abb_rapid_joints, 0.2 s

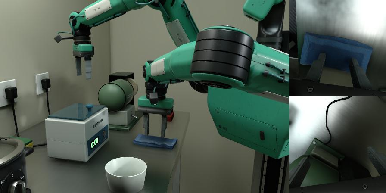R joints 140 -11 118 98 42 74 113, 491 -518 204, 0 0 -100, 0 -100 0, 110. L joints 107 -8 -96 102 -76 78 -30, 360 -179 38, 1 -1 -100, 67 -74 1, 46. Torso joints 544. Camera 820 517 351, -50 -84 -22, -86 51 1
T_ROB_R: MoveAbsJ [139.7,-11.0,117.9,97.6,41.7,74.3,113.1], vmax, fine, tool0;
T_ROB_R: g_MoveTo 110.0;
T_ROB_L: MoveAbsJ [107.1,-7.8,-96.2,102.4,-75.7,78.0,-30.0], vmax, fine, tool0;
T_ROB_L: g_MoveTo 46.3;
Set_torso [544.4];

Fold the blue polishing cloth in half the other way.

T_ROB_L: MoveAbsJ [106.8,-7.4,-96.7,102.5,-75.7,77.8,-29.2], vmax, fine, tool0;
T_ROB_L: g_MoveTo 62.3;
